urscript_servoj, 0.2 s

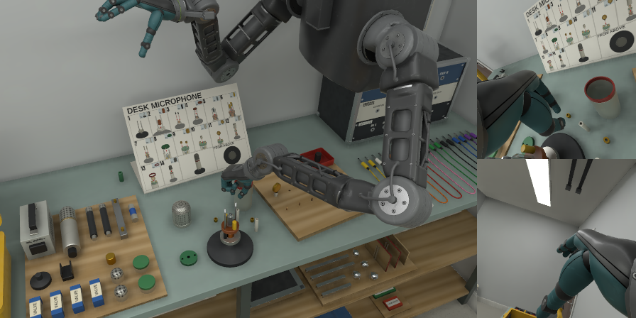R joints 36 15 -29 128 -6 -67 44, 583 -62 629, 76 30 -57, 61 -7 79, 96, tips 15 -12 123, 21 106 124, 4 106 125, -13 107 122. L joints 28 45 -76 117 23 -44 24, 341 36 139, 1 -3 -100, -57 82 -4, 3, tips 15 -34 123, 16 -59 124, 6 -44 73, -10 -40 65. Torso joints 603. Base. Camera 734 885 1009, -33 -71 -62, -91 41 2
servoj([0.6232, 0.2620, -0.5091, 2.2260, -0.1054, -1.1664, 0.7709]) # right
rq_move(0) # right
set_thumb([0.015, -0.012, 0.123]) # right
set_index([0.021, 0.106, 0.124]) # right
set_middle([0.004, 0.106, 0.125]) # right
set_ring([-0.013, 0.107, 0.122]) # right
servoj([0.4832, 0.7826, -1.3339, 2.0490, 0.3999, -0.7708, 0.4105]) # left
rq_move(247) # left
set_thumb([0.015, -0.034, 0.123]) # left
set_index([0.016, -0.059, 0.124]) # left
set_middle([0.006, -0.044, 0.073]) # left
set_ring([-0.010, -0.040, 0.065]) # left
set_torso([0.603])
set_base([0.000, 0.000, 0.0000])

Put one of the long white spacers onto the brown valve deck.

servoj([0.4142, 0.7452, -1.3151, 1.9924, 0.2960, -0.7463, 0.4720]) # left
rq_move(235) # left
set_thumb([0.015, -0.031, 0.125]) # left
set_index([0.015, -0.063, 0.126]) # left
set_middle([0.006, -0.043, 0.074]) # left
set_ring([-0.010, -0.040, 0.066]) # left
